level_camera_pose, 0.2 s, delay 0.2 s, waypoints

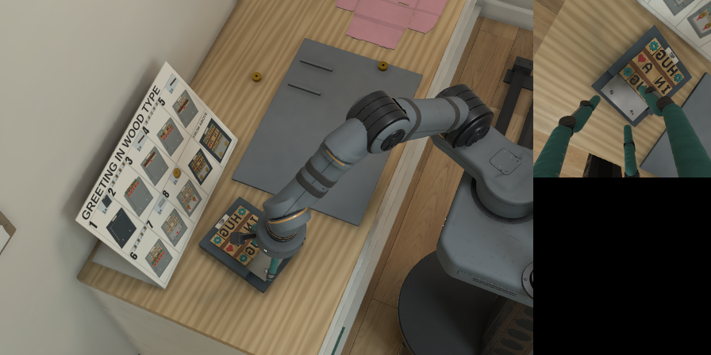R -85 1580 641, -14 98 11, -77 -18 61, 85. Base. Camera 1644, -6 88 47, 100 6 0
R479895410486598511423482561085 B500500500

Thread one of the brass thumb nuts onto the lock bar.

R479893410486598511423482561086
